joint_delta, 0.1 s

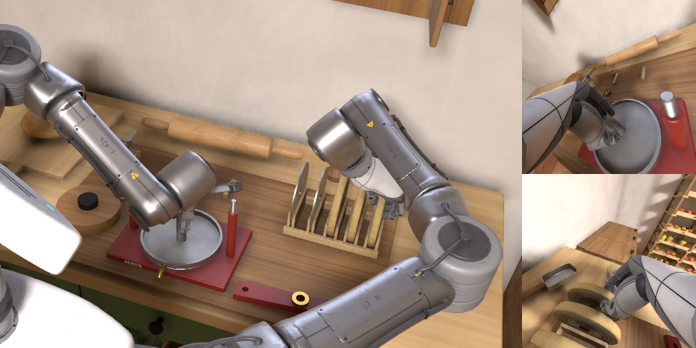R joints 81 61 -67 84 -127 102 -50, 727 -358 135, 37 1 -93, 2 -100 0, 10, tips 16 37 134, 24 63 135, 6 63 135, -11 63 132. L joints 104 32 -97 122 74 -97 151, 563 5 90, 5 2 -100, -77 -64 -5, 30, tips 15 -28 134, 25 -74 135, 6 -74 135, -11 -74 131. Torso joints 654. Base. Camera -257 -379 929, 75 21 -62, 33 -94 7

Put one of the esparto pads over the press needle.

R509502502500505507495490t504530487i498485494m500492496r500494498 L510509510505510497489499t500500500i500500500m500501500r500500500 B500500500
